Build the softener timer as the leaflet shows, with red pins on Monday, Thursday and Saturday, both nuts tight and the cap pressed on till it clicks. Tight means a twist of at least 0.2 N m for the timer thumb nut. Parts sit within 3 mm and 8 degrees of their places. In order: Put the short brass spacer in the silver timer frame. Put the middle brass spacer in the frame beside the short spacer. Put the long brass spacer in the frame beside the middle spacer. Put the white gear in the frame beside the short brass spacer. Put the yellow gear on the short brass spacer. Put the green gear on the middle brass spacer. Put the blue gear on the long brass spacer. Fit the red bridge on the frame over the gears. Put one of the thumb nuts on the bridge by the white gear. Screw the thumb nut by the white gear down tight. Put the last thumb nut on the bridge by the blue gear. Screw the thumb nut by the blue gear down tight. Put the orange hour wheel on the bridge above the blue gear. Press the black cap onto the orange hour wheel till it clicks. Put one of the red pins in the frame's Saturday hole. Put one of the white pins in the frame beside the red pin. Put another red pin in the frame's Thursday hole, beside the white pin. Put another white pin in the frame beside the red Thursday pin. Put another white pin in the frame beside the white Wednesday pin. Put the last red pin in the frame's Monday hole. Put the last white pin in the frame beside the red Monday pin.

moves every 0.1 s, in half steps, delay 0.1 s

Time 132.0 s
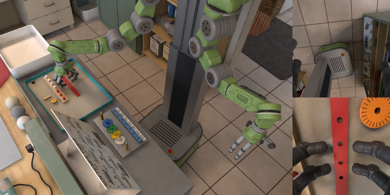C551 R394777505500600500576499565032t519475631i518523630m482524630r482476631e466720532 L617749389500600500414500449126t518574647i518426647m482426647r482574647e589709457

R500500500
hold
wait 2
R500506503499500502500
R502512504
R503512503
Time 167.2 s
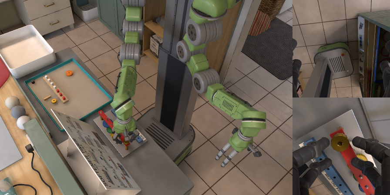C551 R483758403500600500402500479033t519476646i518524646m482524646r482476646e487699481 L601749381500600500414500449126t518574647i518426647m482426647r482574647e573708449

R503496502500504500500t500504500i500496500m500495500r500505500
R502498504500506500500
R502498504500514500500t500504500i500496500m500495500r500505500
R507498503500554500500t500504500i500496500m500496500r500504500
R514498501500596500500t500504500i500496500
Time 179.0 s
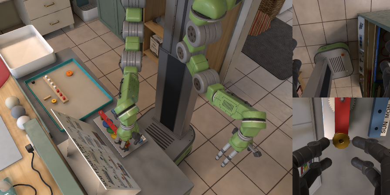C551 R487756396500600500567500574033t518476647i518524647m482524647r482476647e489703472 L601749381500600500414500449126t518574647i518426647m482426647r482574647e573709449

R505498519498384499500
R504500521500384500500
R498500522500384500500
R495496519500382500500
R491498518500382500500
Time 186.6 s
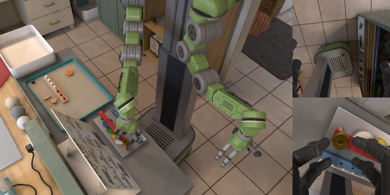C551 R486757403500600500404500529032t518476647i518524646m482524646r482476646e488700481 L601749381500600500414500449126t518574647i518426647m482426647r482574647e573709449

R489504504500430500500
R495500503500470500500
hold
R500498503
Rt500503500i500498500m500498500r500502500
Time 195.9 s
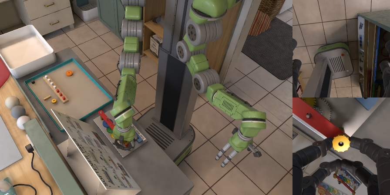C551 R483759395500600500597500477017t518483646i518517646m482505642r482495642e487704472 L601749380500600500414500449126t518574647i518426647m482426647r482574647e573709449

R495496506500540500500
R496496505500526500500
hold
hold
hold
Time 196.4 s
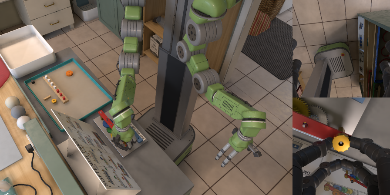C551 R482759395500600500590500456017t518483646i518517646m482505642r482495642e487705472 L601749381500600500414500449126t518574647i518426647m482426647r482574647e573709449

hold
hold
R500494503
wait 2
R499494504500520500500
R495494506500540500500
R494494508500552500500
R494494508500552500500
R497494507500536500500
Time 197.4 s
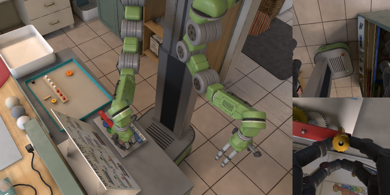C551 R482759395500600500581500441017t518483646i518517646m482505642r482495642e486706472 L601749380500600500414500449126t518574647i518426647m482426647r482574647e573709449

hold
hold
hold
R499496504500520500500
R497496507500540500500
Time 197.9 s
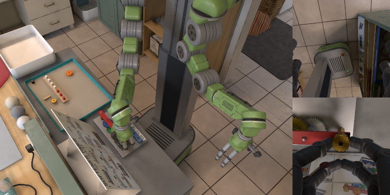C551 R481759396500600500567500426018t518483646i518517646m482505642r482495642e486707473 L601749380500600500414500449126t518574647i518426647m482426647r482574647e573709449

R497494510500554500500
R497496510500554500500
R497496507500536500500
hold
hold
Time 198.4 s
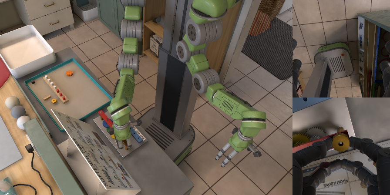C551 R480759397500600500536500407018t518483646i518517646m482505642r482495642e486708474 L601749381500600500414500449126t518574647i518426647m482426647r482574647e573709449

hold
R499496504500518500500
R499494507500534500500
R500494510500544500500
R498496509500544500500
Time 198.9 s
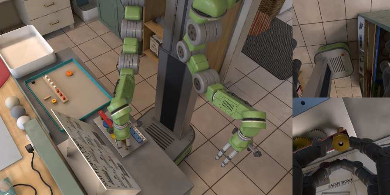C551 R480759398499600500525500403018t517483646i518517647m482505642r482495642e486709474 L601749381500600500414500449126t518574647i518426647m482426647r482574647e573709449

R499496507500530500500
hold
hold
Ri500465480
Rt501520492i500472487m500483491r500516492
R500494503t500507498i500490497m500494498r500506498
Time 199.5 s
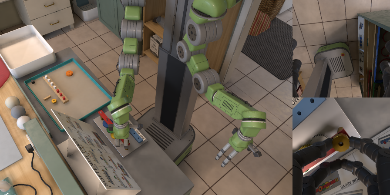C551 R480759399499600500505500400018t517483646i518517647m482505642r482495642e486710475 L601749381500600500414500449126t518574647i518426647m482426647r482574647e573709449

Rt500499500i500501500m500501500r500499500
hold
R499492504t501499499i500502499m500501499r500499499
R499482504t500499499i500502499m500502499r500498499
R496468505t501495500i500505500m500508501r500492501
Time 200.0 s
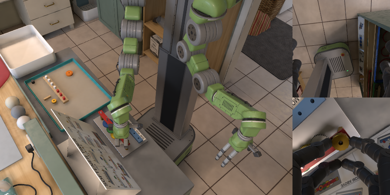C551 R480757399499600500504500400024t517480647i518520647m482507643r482492642e486709475 L601749381500600500414500449126t518574647i518426647m482426647r482574647e573709449

R482462516501496498500t501494500i500506500m500513503r500488503
R463462530501490498500t501496500i500504500m500513503r500487503
R436468548500482500500t501499500m500510503r500490503
R412474562500474500500m500506502r500494502
R397482574500466500500m500504501
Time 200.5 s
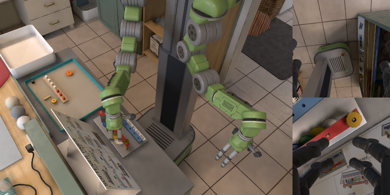C551 R470749405500600499513499401034t518475647i518525646m482521646r482478645e482709478 L601749380500600500414500449126t518574647i518426647m482426647r482574647e573709449

R392488577503462500500r500498501
R389492578503460500500
R390496576502456501500
R390500576502454501500
R389502578503452502500
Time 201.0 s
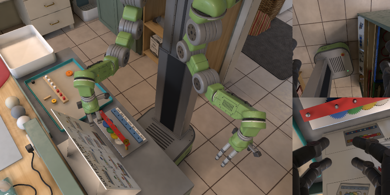C551 R443746424500600499547499412033t518475647i518525646m482524646r482476647e472710490 L601749381500600500414500449126t518574647i518426647m482426647r482574647e573709449

R389504578502452501500
R391506579502452501500
R392510577502452501500
R390512576502454501500
R392516575502456501500
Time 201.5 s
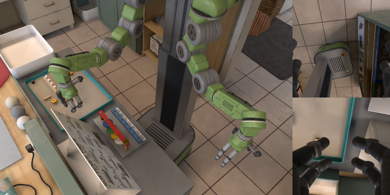C551 R414748443500600500579499439033t518475647i518525646m482524646r482476647e461709500 L601749381500600500414500449126t518574647i518426647m482426647r482574647e573709449

R394520574502458501500
R397530574500460503500
R403538571499466502500
R420550559499472502500
R439558544500478503500
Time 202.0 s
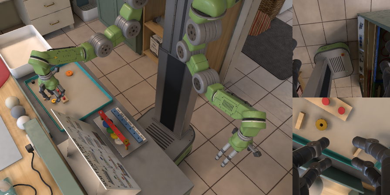C551 R388756461501600500595499469033t518475647i518525646m482524646r482476647e449708506 L601749381500600500414500449126t518574647i518426647m482426647r482574647e573709449

R466560527500486503500
R486554512
R498542503499498502500
R502530501
R502516501
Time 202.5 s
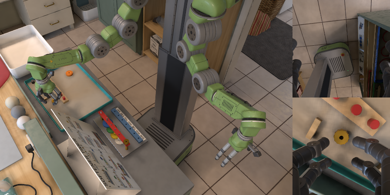C551 R381769466501600500598499478033t518475647i518525646m482524646r482476647e445711508 L601749381500600500414500449126t518574647i518426647m482426647r482574647e573709449

hold
R502500501
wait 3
R502500501
hold
R502500501
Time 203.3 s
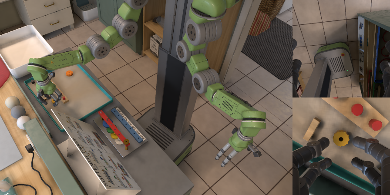C551 R381771465500600500598500478033t518475647i518525646m482524646r482476647e445712509 L601749381500600500414500449126t518574647i518426647m482426647r482574647e573709449

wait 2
R502508501
R502516501
R500518503
R500514503
R500508503
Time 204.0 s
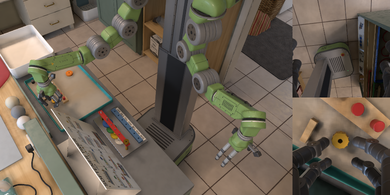C551 R381773465500600500598500478033t518475647i518525646m482524646r482476647e445713508 L601749381500600500414500449126t518574647i518426647m482426647r482574647e573709449

hold
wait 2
Rt500505500i500495500m500496500r500505500
hold
R502500504t500505500m500496500r500505500
Rt500505500i500495500m500496500r500506500
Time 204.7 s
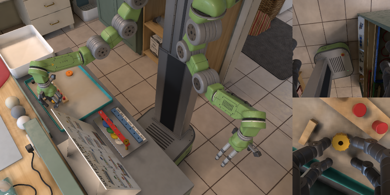C551 R381775465500600500598500478027t518479647i518522646m482522646r482479647e445713509 L601749381500600500414500449126t518574647i518426647m482426647r482574647e573709449

Rt500505500i500495500m500496500r500505500
Rt500500499i500501500m500496500r500506500
Rt500499500i500501500m500496501r500506500
Rm500496501r500506500
Rm500495500r500506500
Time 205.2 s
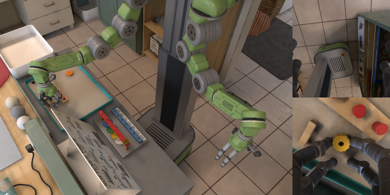C551 R382775466500600500598500478024t518481647i518520647m482517647r482486647e446713509 L601749381500600500414500449126t518574647i518426647m482426647r482574647e573709449

Rm500494500r500506500
Rm500494500r500506500
Rm500494500
Rm500494500
Rt500506498i500492498m500493497r500507497
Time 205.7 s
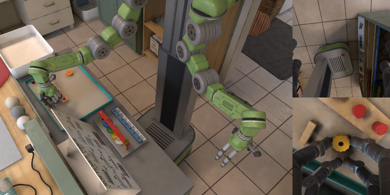C551 R382775466500600500598500478024t518480647i518520647m482509647r482494647e446713509 L601749381500600500414500449126t518574647i518426647m482426647r482574647e573709449

Rt500515494i500480492m500481489r500520489
Rt500502500i500498500m500496499r500503499
Rt500509497i500487495m500485493r500514493
Rt500517493i500476489m500474486r500525485
Rt500523489i500468484m500467479r500532479
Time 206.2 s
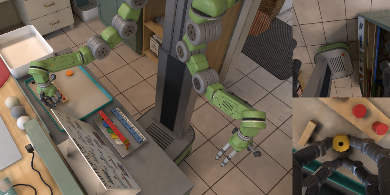C551 R382775466500600500598500478021t518482647i518519647m482507647r482495647e446713509 L601749381500600500414500449126t518574647i518426647m482426647r482574647e573709449

Rr500532479
hold
hold
R502480501
R502460501500498500500
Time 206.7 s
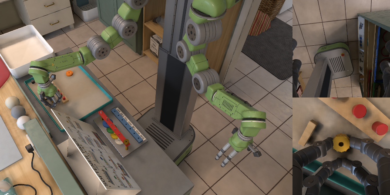C551 R382775466500600500598500478018t518484646i518517646m482506646r482496646e446713509 L601749381500600500414500449126t518574647i518426647m482426647r482574647e573709449

R504440501500490500500
R511428499500476500500
R529420493500452500500
R551420487500432500500
R564434484501422498500
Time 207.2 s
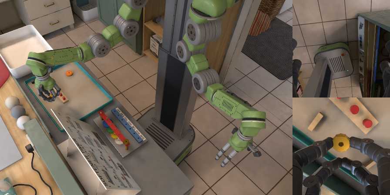C551 R384760465499600499600501495018t518484646i518517646m482506646r482496646e447709509 L601749381500600500414500449126t518574647i518426647m482426647r482574647e573709449

R568448483501418498500
R568462483501418498500
R567470484501418498500
R564476484501418498500
R562478483501420498500
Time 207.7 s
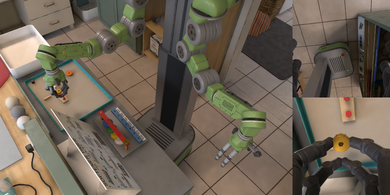C551 R400747460499600499579501561018t518484646i518517646m482506646r482496646e457704510 L601749381500600500414500449126t518574647i518426647m482426647r482574647e573709449

R562480483501420498500
R562482486501420498500
R562484486501422498500
R562488486500422500500
R561490485500422500500e527498504
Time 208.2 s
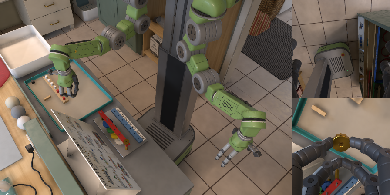C551 R416742455500600500520500598018t518484646i518517646m482506646r482496646e466699511 L601749381500600500414500449126t518574647i518426647m482426647r482574647e573709449

R564492484501422498500e526508503
R565494483501422498500e523510500
R565496483500422497500
R569502484500422497500
R572508483498422499500
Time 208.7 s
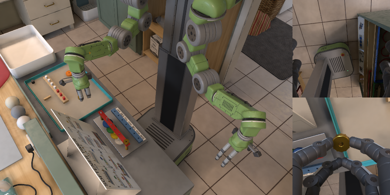C551 R433741451499600500452499588018t518484646i518517646m482506646r482496646e474700513 L601749381500600500414500449126t518574647i518426647m482426647r482574647e573709449

R573522482500424500500
R571536482500428500500
R553550488501440498500
R531556494500456497500
R511548499498476499500
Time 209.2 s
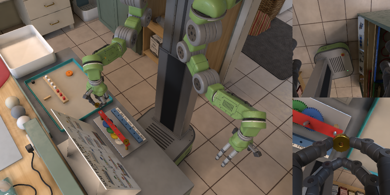C551 R450748446499600501409499541018t518484646i518517646m482506646r482496646e480702515 L601749381500600500414500449126t518574647i518426647m482426647r482574647e573709449

R503534502
R500516503
hold
hold
hold
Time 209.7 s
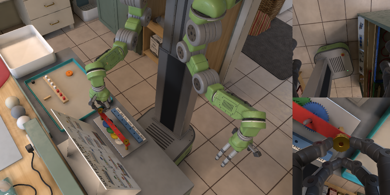C551 R452756445500600500405500531018t518484646i518517646m482506646r482496646e481706516 L601749381500600500414500449126t518574647i518426647m482426647r482574647e573709449

hold
R499500504
R499502507
R501506506
R500508503
R500508503
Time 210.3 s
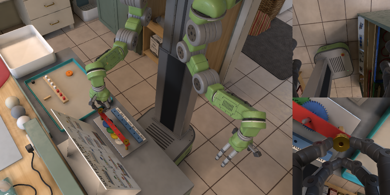C551 R452757446500600500405500531018t518484646i518517646m482506646r482496646e481706516 L601749381500600500414500449126t518574647i518426647m482426647r482574647e573709449

hold
hold
hold
hold
R503500502500522500500
R507500501500548500500
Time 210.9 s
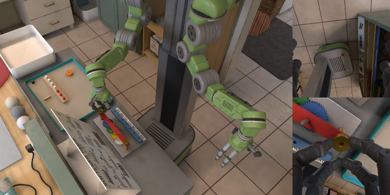C551 R452758445500600500405500532018t518484646i518517646m482506646r482496646e481707516 L601749381500600500414500449126t518574647i518426647m482426647r482574647e573709449

R511500496500578500500
R512500492500602500500
R512500489500616500500
R508500486498618499500
R504500485498618499500
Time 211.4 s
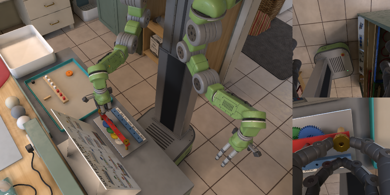C551 R455758443500600500458500591018t518484646i518517646m482506646r482496646e481710514 L601749381500600500414500449126t518574647i518426647m482426647r482574647e573709449

R501500486500618500500
R498500486500618500500
R494500488500618500500
R492500488500618500500
R488500490500618500500
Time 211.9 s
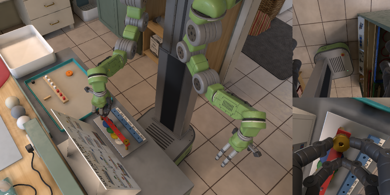C551 R454758439500600500558500582018t518484646i518517646m482506646r482496646e480715509 L601749381500600500414500449126t518574647i518426647m482426647r482574647e573709449

R485500493500618500500
R484498497500618500500
R484500500500618500500e494502495
R483500502499616502500e494496501
R484500507499618502500e496498502
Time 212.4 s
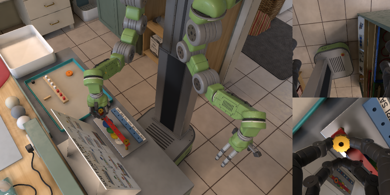C551 R450758437500600501600500491018t518484646i518517646m482506646r482496646e477718505 L601749380500600500414500449126t518574647i518426647m482426647r482574647e573709449

R486500512498618499500e496502505
R487500513498618499500e495502506 L499498502
R490500515500618500500e498502509
R493500518500618500500e501502511
R495500519500618500500e503502512
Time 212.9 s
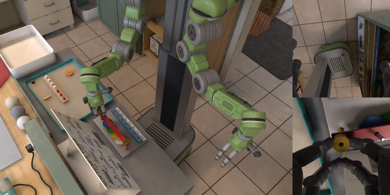C551 R447758440500600500542500409018t518484646i518517646m482506646r482496646e476718507 L601749381500600500414500449126t518574647i518426647m482426647r482574647e573709449

R499500520500618500500e503504512
R502500520500618500500e504504514
R506500518500618500500e506502515
R509500517500610500500e506506512
R507500511500572500500e503506505
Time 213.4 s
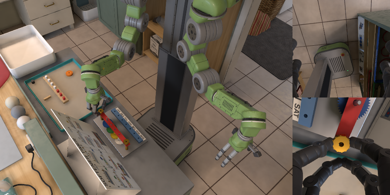C551 R447758444500600500442500418018t518484646i518517646m482506646r482496646e477719510 L601749381500600500414500449126t518574647i518426647m482426647r482574647e573708449

Re500504500
hold
hold
R499498502500496500500t500511496i500484494m500483491r500517491
R496498502500488500500t500501500i500499500m500499500r500501500
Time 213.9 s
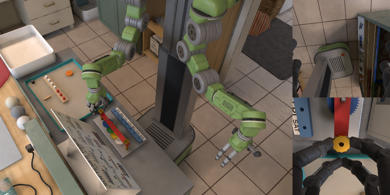C551 R448758445500600500426500432018t518484646i518517646m482506646r482496646e478719511 L601749381500600500414500449126t518574647i518426647m482426647r482574647e573709449

R496496499500466500500t500499500i500501500m500501500r500499500
R494494495500440500500t500499500i500501500m500501500r500499500
R492492491499414502500t500499499i500501499m500501499r500499499
R494490488499396502500t500498499i500502499m500502499r500498499
R497490485500388500500t500492500i500509500m500512500r500488500
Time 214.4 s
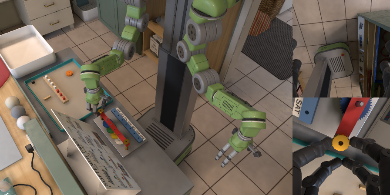C551 R446757443500600500467500406024t518480647i518520646m482508647r482493647e477717510 L601749380500600500414500449126t518574647i518426647m482426647r482574647e573709449

R500494484500386500500t500491500i500508501m500515500r500483500
R504496485500384500500t500494500i500505501
R507498488498384499500t500500501i500500501m500508500
R510498490498386499500t500503500i500497500
R513500493500386500500t500504500
